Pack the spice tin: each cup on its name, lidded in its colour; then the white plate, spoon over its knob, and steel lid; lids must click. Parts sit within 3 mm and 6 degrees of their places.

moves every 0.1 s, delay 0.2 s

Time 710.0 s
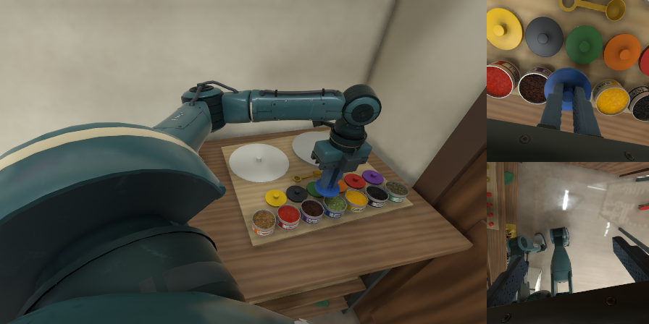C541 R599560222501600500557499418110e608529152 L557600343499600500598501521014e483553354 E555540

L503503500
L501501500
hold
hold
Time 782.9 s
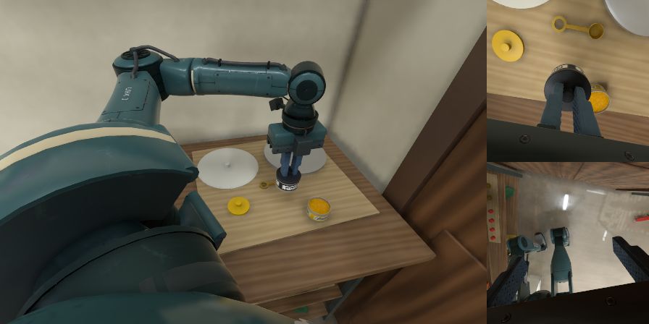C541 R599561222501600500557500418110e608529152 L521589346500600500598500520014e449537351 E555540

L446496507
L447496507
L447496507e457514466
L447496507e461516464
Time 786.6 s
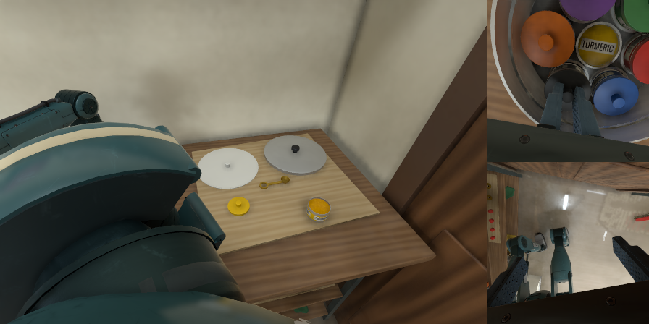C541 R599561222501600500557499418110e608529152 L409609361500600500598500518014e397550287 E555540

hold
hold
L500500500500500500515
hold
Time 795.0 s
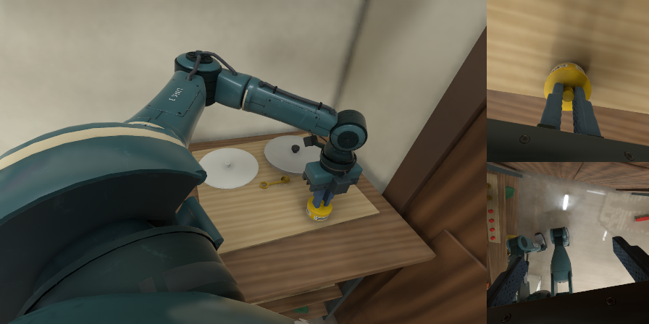C541 R599561222501600500557499418110e608529152 L550608336500600500598500522014e479538355 E555540

L495462501
L478468507
L460478512
L449486515
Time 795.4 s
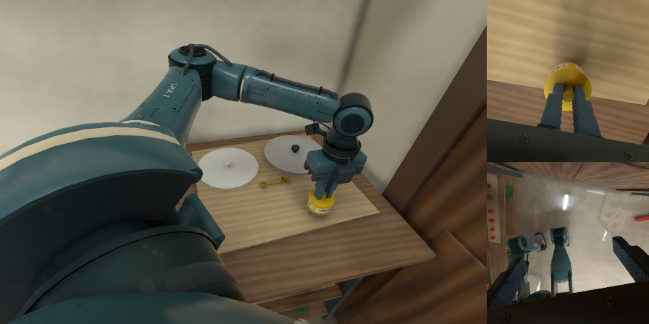C541 R599561222501600500557500418110e608529152 L546595337501600500598499522014e473534355 E555540

L446489516499501501500
L447492516
L447494516
L446494516
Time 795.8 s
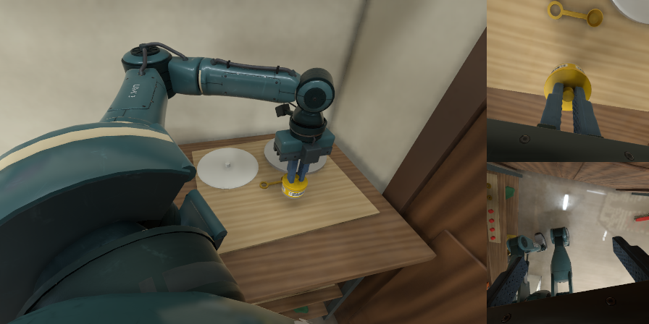C541 R599561222501600500557500418110e608529152 L524590343501600500598500521014e449536351 E555540

L446494516
L446495516500501501500
L446495516e457516467
L446495516e462519466
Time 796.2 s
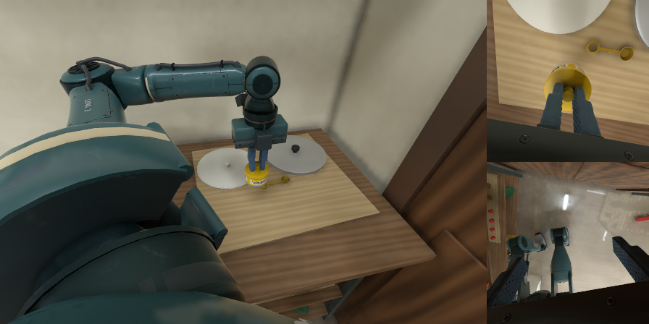C541 R599561222501600500557500418110e608529152 L501588350501600500598500520014e427541340 E555540

L447496516
L447497516
L446497516499501501500e473498466
L446498516e476485467
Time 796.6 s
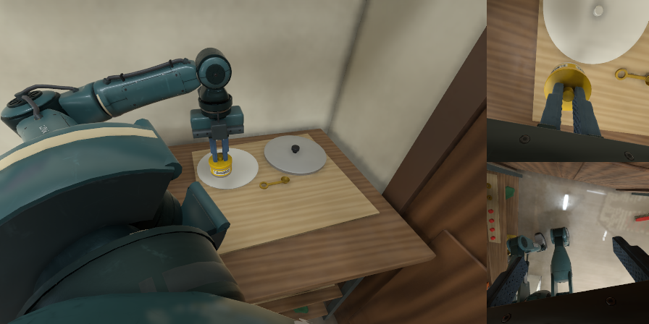C541 R599561222501600500557499418110e608530152 L481587356500600500598500520014e413549325 E555540

L446497517e479481469
L447497517e483482471
L447497516
L446498516
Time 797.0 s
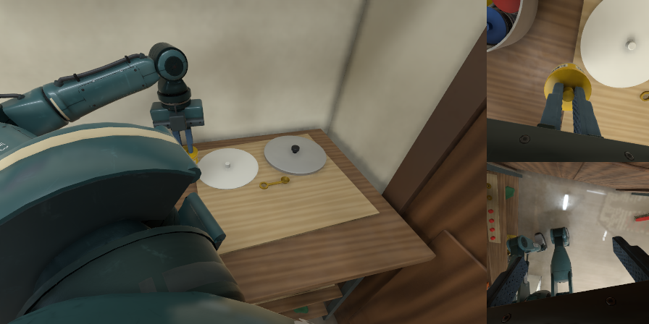C541 R599560222501600500557499418110e608529152 L456585364500600499598500519014e403542312 E555540

L446500516500501500500
L448500516
L450500515
L456501513e498500496
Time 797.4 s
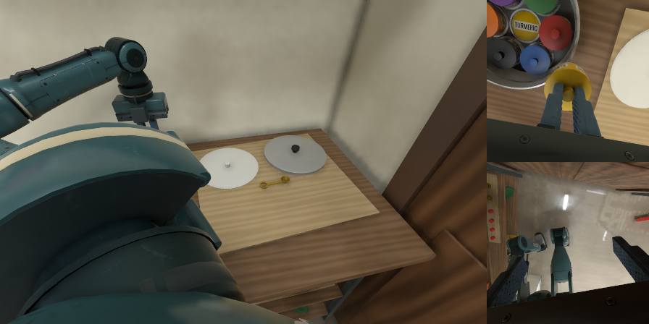C541 R599561222501600500557499418110e608529152 L436585370500600499598500518014e400540304 E555540

L463502511e500502499
L472504509
L479504507
L489502504
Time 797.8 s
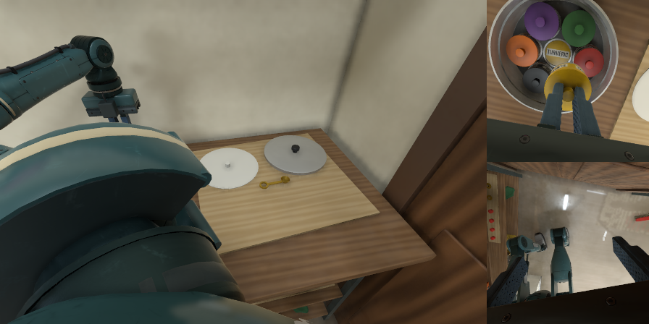C541 R599560222501600500557499418110e608529152 L417585375500600500598500518014e400540303 E555540

L496500501
hold
hold
L501507500
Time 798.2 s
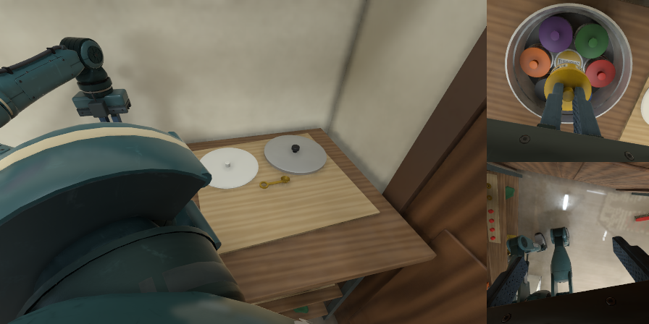C541 R599560222501600500557499418110e608529152 L414586376500600500598500518014e400540304 E555540

L501516500
L500525500
L500531500
L500533500
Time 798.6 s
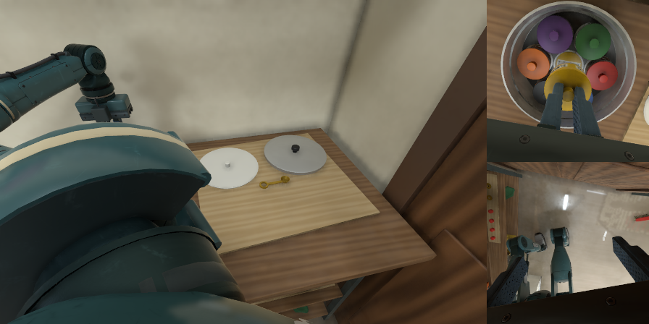C541 R599560222501600500557499418110e608529152 L414592376500600500598500518014e400541303 E555540

L500532499e500509499
L500525500e501511501
L500518500e501507502
L501512500
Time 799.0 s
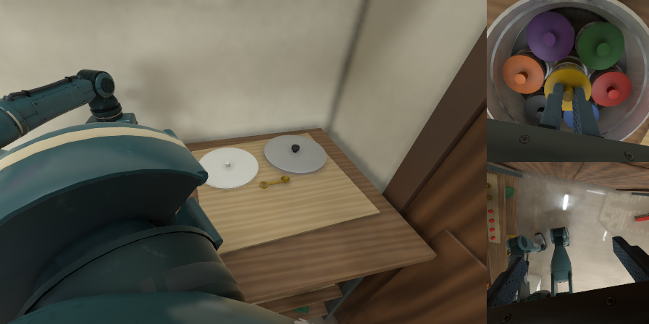C541 R599560222501600500557499418110e608529152 L414605376500600500598500518014e400545303 E555540

L500508499
L500505500
L500504500
hold
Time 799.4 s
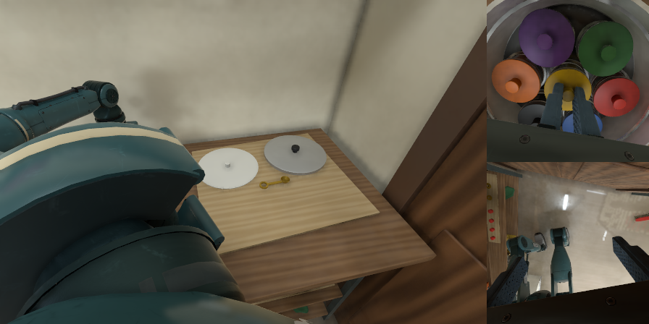C541 R599561222501600500557499418110e608529152 L414609376500600500598500518014e400546303 E555540

hold
L500500500
hold
hold
hold
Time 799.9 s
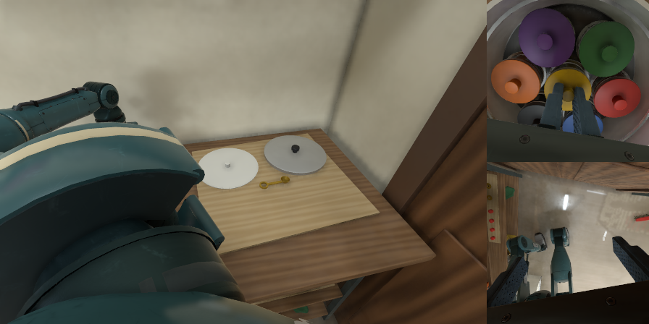C541 R599561222501600500557499418110e608530152 L414609376500600500598500518014e400546303 E555540

L500501500500500500520
hold
hold
hold
L500500500
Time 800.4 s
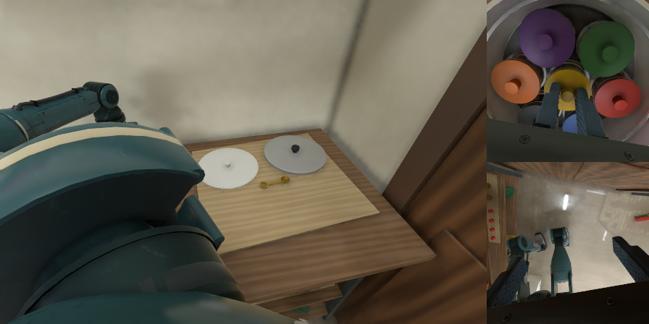C541 R599561222501600500557499418110e608529152 L414609376500600500598500518030e400546303 E555540

L500493500
L500484500
L503475500
L509470501
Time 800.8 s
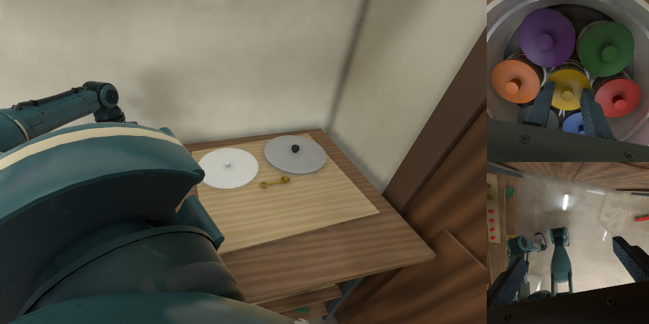C541 R599561222501600500557499418110e608529152 L414608376500600500598500518034e400545303 E555540

L524477503500499500500
L540488504
L550497505e508503519
L552501505
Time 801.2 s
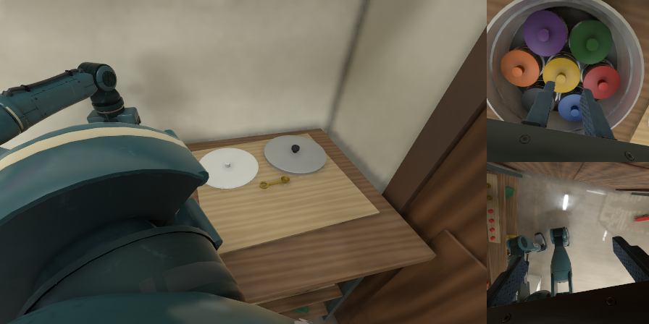C541 R599561222501600500557499418110e608529152 L423597377500600500598500519034e401542306 E555540

L552504505500499500500
L552506505
L552507505500499500500
L552508505
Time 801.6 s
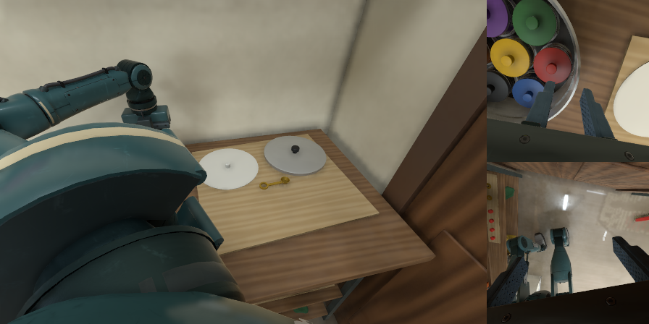C541 R599561222501600500557499418110e608530152 L443599379500600500598500520034e406543316 E555540

L551510504e521501529
L551511505e523503528
L549512505500499500500
L545512505
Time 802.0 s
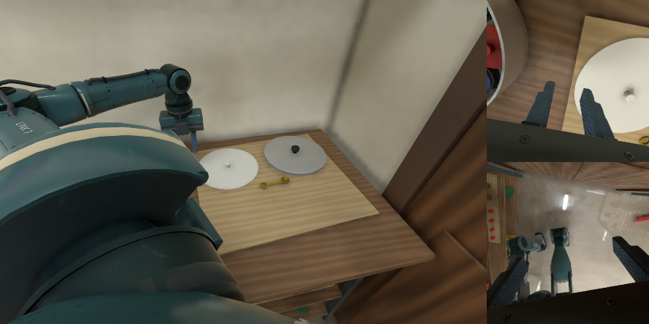C541 R599561222501600500557499418110e608529152 L465602381499600499598501520034e415542329 E555540

L539513503
L532513503501500499500
L523512502
L516510502
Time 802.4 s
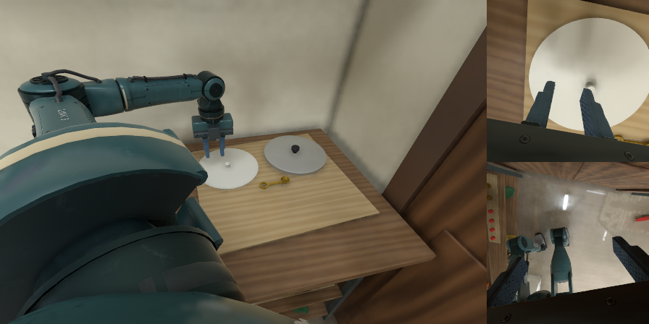C541 R599561222501600500557499418110e608530152 L484608383499600499598501521034e425541339 E555540

L509507501
hold
hold
hold
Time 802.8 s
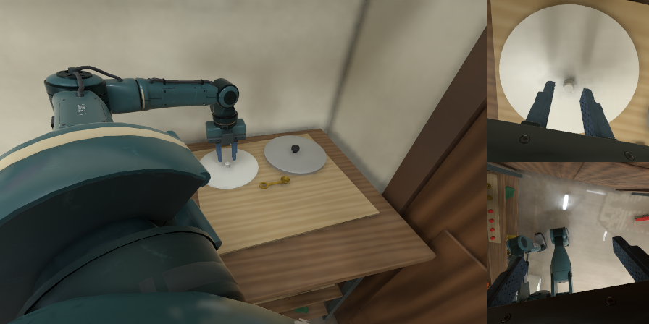C541 R599561222501600500557499418110e608530152 L489611383500600500598500521034e429541341 E555540

L500508500
L500516499
L499517499
L499512500
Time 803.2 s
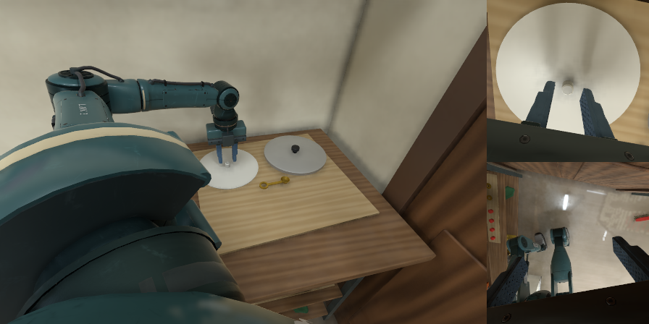C541 R599561222501600500557499418110e608530152 L489614383500600500598500521034e429541342 E555540

L500506500
hold
L500500500
hold
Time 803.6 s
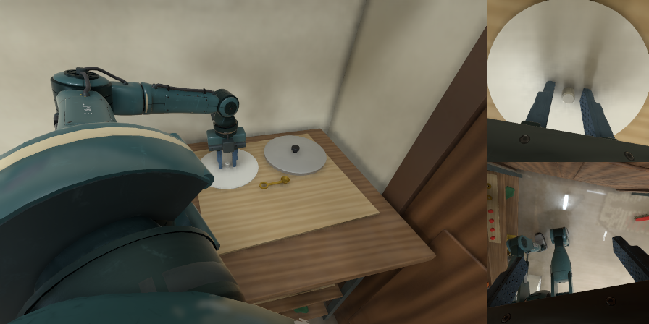C541 R599561222501600500557499418110e608530152 L489618383500600500598500521034e430542342 E555540

L500500500500500500466
hold
hold
hold
hold
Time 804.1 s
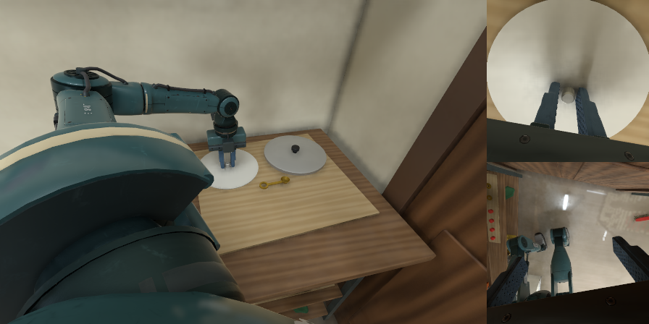C541 R599561222501600500557499418110e608530152 L489618383500600500598500521015e430542342 E555540

hold
L500498500
L500490500
L499480500
L495472500499500500500
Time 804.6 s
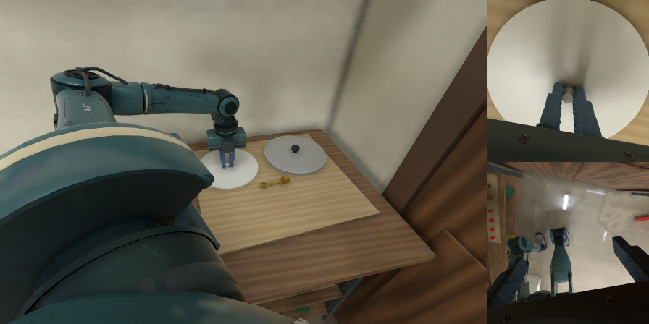C541 R599561222501600500557499418110e608530152 L489615383500600500598500521015e429541342 E555540

L490467499
L480467498
L471470497499501500500
L464476496498501500500e478504480
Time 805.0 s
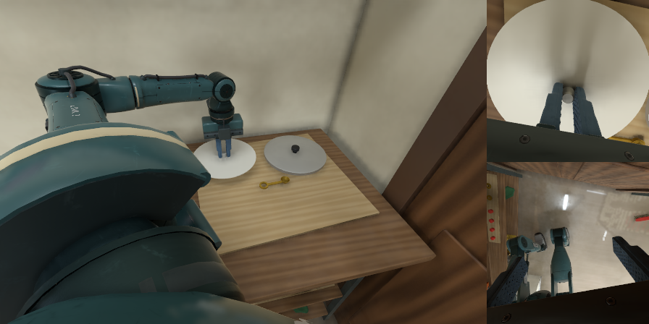C541 R599561222501600500557499418110e608530152 L482602383500600499598500521015e424541338 E555540

L461481496498500500500e478505479
L458486496498500500500e479505478
L457488496e480504477
L456491496499501500500e481504476
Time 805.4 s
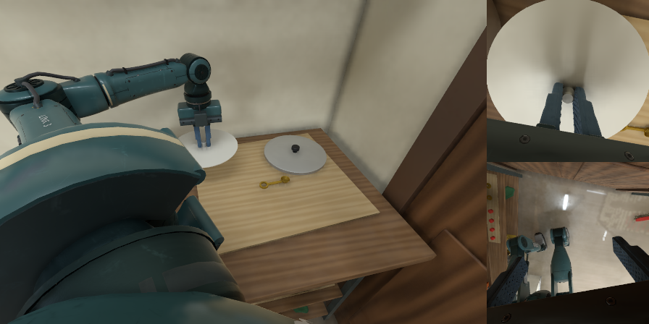C541 R599560222501600500557499418110e608529152 L465594381501600497598500520015e415542329 E555540

L456493496499501500500e483502477
L456496495498500500500e485502478
L456497495e487504479
L456498496499500500500
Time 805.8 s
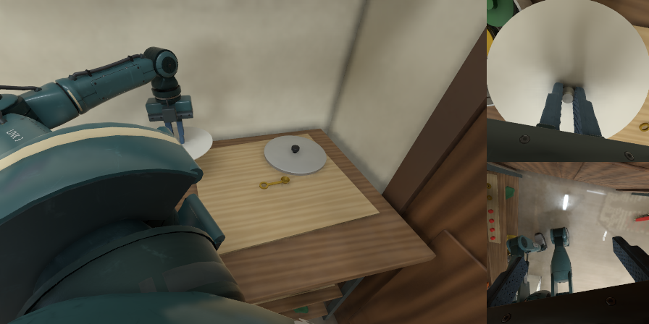C541 R599561222501600500557499418110e608530152 L449591379501600495598500519015e408544319 E555540

L456499496499501500500
L455501495498501500500
L456503495
L462504496
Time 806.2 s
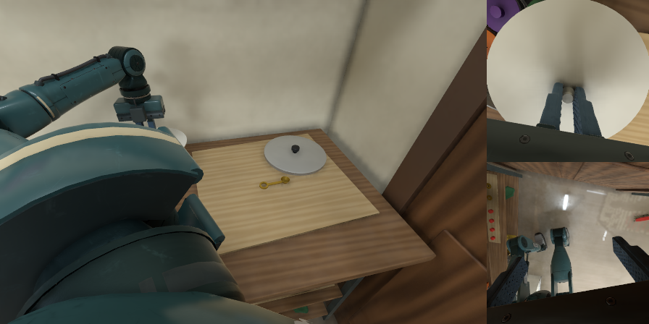C541 R599561222501600500557499418110e608530152 L430591377501600493598500518015e403545311 E555540

L468504497
L476505498e497502493
L483505498e498504495
L491503499
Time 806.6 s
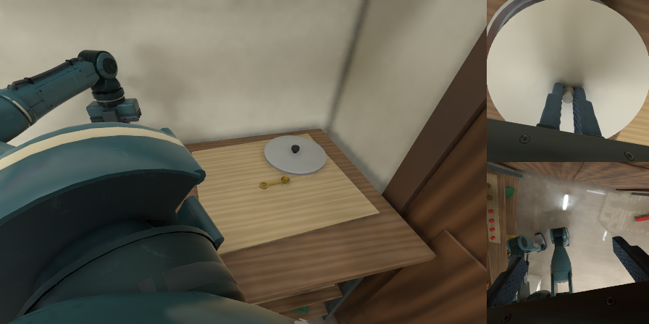C541 R599560222501600500557500418110e608529152 L415593376501600493598500519015e401544306 E555540

hold
hold
hold
L500501500
L500503500
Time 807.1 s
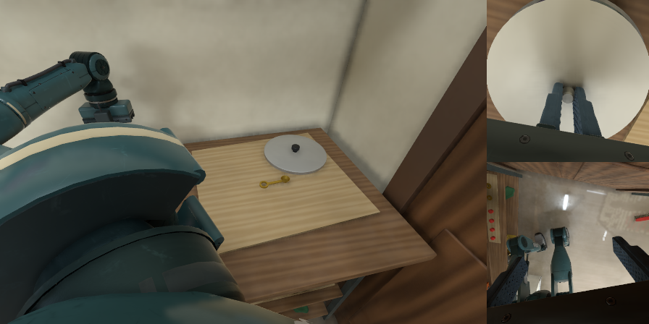C541 R599560222501600500557499418110e608529152 L414593376501600493598500519015e401544306 E555540

L501505500
L501506500
L500506500
L500505500
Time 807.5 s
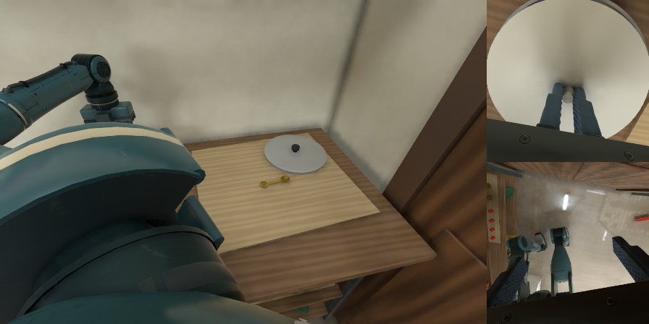C541 R599560222501600500557499418110e608529152 L414595376501600493598500518015e401545306 E555540

L500505500
L500504502
L499503503
L499503503
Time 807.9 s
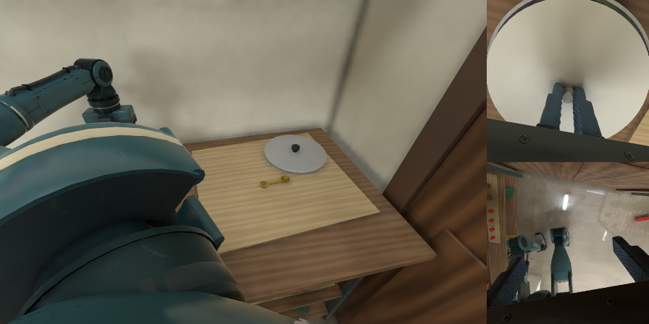C541 R599560222501600500557499418110e608529152 L414598376501600493598500519015e401545306 E555540

L500505501
L500505500
L500506500
L500506500501500501500
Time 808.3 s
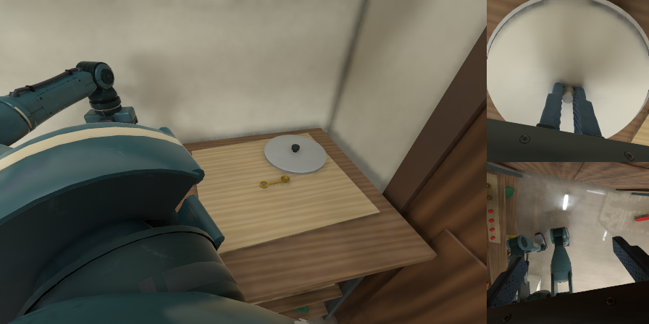C541 R599560222501600500557499418110e608529152 L414599377501600493598500519015e401545306 E555540

L500505499503500501500
L500505499504500500500
L500505499504500500500
L501505500503500501500
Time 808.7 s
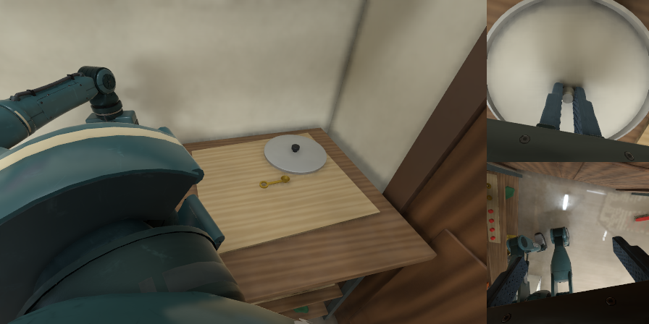C541 R599560222501600500557499418110e608529152 L414602376500600497598500519015e400546305 E555540

L500505500502500501500
L500504500
hold
hold
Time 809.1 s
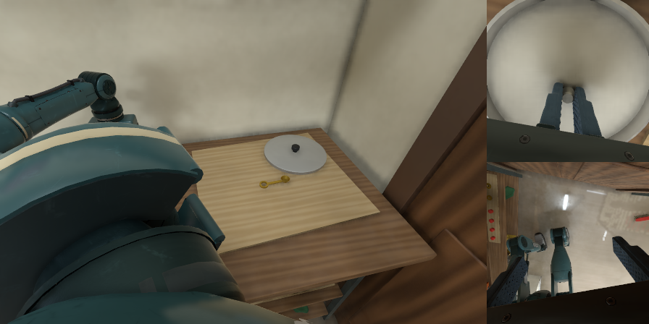C541 R599560222501600500557499418110e608529152 L414604377500600500598500519015e400547303 E555540

L500501500500500500514
hold
hold
hold
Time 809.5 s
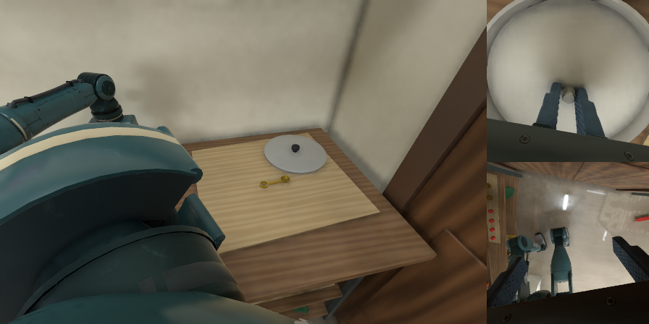C541 R599560222501600500557499418110e608529152 L414604377500600501598500519028e400547303 E555540

L501500500
L501494500
L501486500
L509483499500504500500
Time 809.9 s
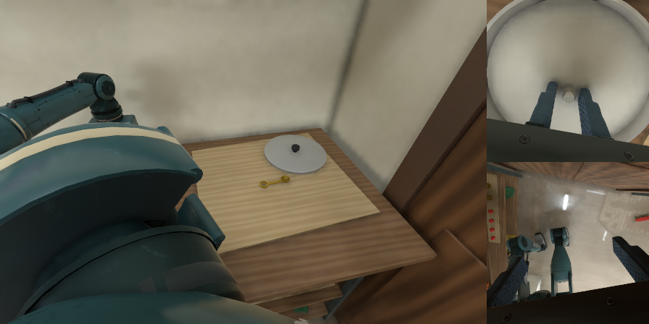C541 R599560222501600500557499418110e608529152 L414603376500600500598500519029e400547303 E555540

L519486498500508500500e501498503
L530492497500512500500e502501505
L538497496500515500500e503500508
L542500495499517500500e504499511
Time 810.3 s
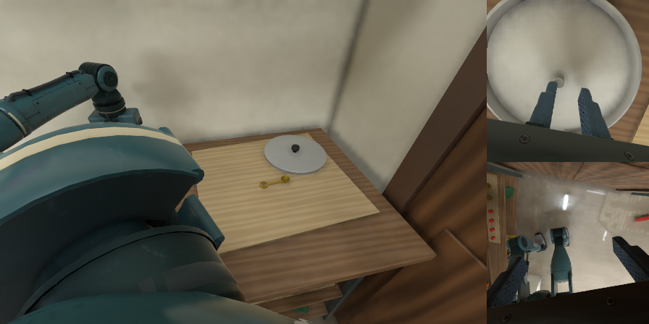C541 R599561222501600500557499418110e608529152 L423598375500600501600500505029e400546303 E555540

L542502495499518500500e505499513
L542503495500518500500e506501514
L543504496500518500500e507500516
L543504496500518500500e509498519
